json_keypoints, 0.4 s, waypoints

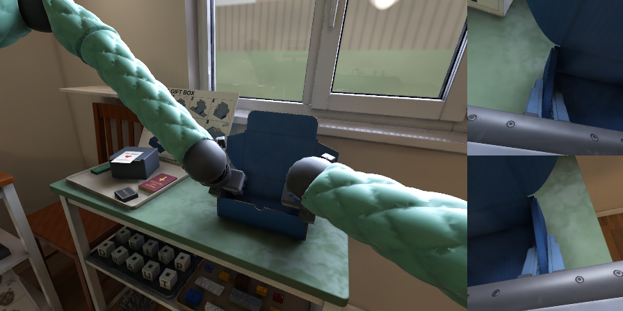R 803 -325 788, 68 10 -73, 14 -99 0, 9. L 777 -116 793, 70 10 -71, 15 -99 0, 9. Base. Camera 306 -401 1121, 80 48 -37, 52 -85 2
{"right": {"points": [721.6, -336.3, 875.2, 801.2, -310.2, 788.0, 805.4, -339.3, 788.1]}, "left": {"points": [693.1, -128.9, 877.6, 779.2, -131.0, 792.7, 774.9, -101.9, 792.7]}, "base": [0.0, 0.0, 0.000]}

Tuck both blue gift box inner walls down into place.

{"right": {"points": [721.0, -335.8, 867.7, 802.7, -310.4, 782.5, 806.6, -338.1, 782.5]}, "left": {"points": [693.1, -127.5, 858.7, 778.9, -130.2, 773.7, 775.1, -102.4, 773.6]}}
